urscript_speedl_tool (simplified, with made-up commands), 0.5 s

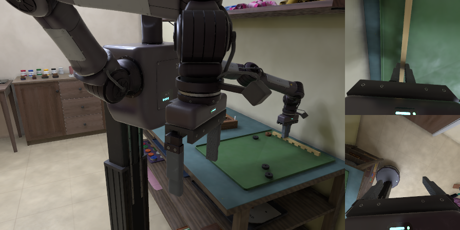R 39 219 350, 0 100 0, -57 0 -82, 110. L 627 560 1232, 0 100 0, -90 0 -43, 12. Base. Camera 608, 0 34 94, 100 0 0

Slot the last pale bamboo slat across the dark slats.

right: speedl(in_tool([-0.001, -0.001, -0.001, 0.00, 0.00, 0.00]), a=5)
right: rq_move(0)
left: speedl(in_tool([-0.104, 0.061, -0.138, 0.00, 0.01, 0.33]), a=5)
left: rq_move(255)
set_base([0.000, 0.000, 0.000])
